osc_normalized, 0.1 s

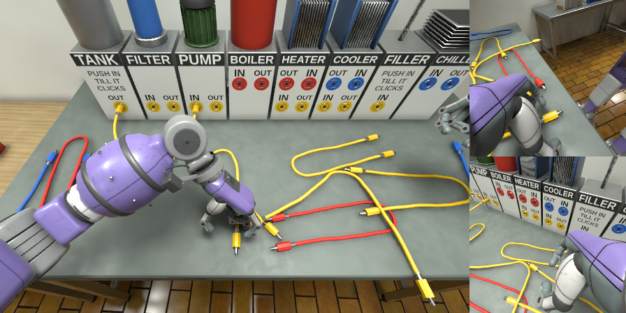R 420 -403 192, -26 42 -87, 96 17 -21, 16, tips 17 25 106, 17 69 108, 7 44 74, -10 41 66. L 304 12 41, -37 16 -92, 10 99 13, 41, tips 15 -8 117, 15 -86 118, 6 -43 74, -10 -40 66. Base. Head 0 52. Camera 143 0 501, 62 0 -79, 0 -100 0

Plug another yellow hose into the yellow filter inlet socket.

[0.000, 0.000, 0.000, 0.000, 0.000, 0.000, 0.66, 0.000, 0.000, 0.000, 0.000, 0.000, 0.000, 0.000, 0.000, 0.000, 0.000, 0.000, 0.000, -0.002, 0.011, 0.006, 0.042, 0.001, -0.012, 0.13, 0.000, 0.000, 0.000, 0.000, 0.000, 0.000, 0.000, 0.000, 0.000, 0.000, 0.000, 0.000, 0.000, 0.000, 0.000, 0.000, 0.000]
